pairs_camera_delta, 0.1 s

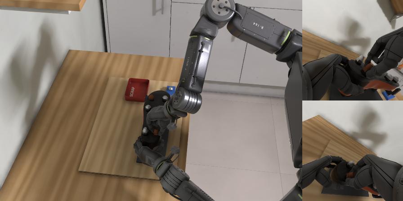R 18 103 1307, 1 73 68, -86 -34 38, 5, tips 13 26 104, 13 52 105, 5 36 60, -8 34 53, -18 33 48. L 1 137 1335, 14 -46 87, 99 10 -11, 59, tips 13 -5 105, 17 -77 105, 4 -76 105, -10 -75 102, -23 -73 92. Base. Camera 1118, 0 -73 -68

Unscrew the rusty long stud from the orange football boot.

R: position x=+1 y=-1 z=+1 rotation rx=-0.6 ry=-24.4 rz=-22.2 grip=-5 thumb thumb_x=+1 thumb_y=+18 thumb_z=-6 index index_x=+3 index_y=-18 index_z=-7 middle middle_x=+0 middle_y=+0 middle_z=-3 ring ring_x=-1 ring_y=+0 ring_z=-2 little little_x=+0 little_y=+0 little_z=-2 | L: position x=+0 y=-1 z=+1 grip=-15 thumb thumb_x=+2 thumb_y=-31 thumb_z=-5 index index_x=+0 index_y=+17 index_z=-1 middle middle_x=+0 middle_y=+11 middle_z=-1 ring ring_x=+1 ring_y=+5 ring_z=+0 little little_x=+0 little_y=-1 little_z=-1 | base forward=+0 left=+0 turn_left=+0.0
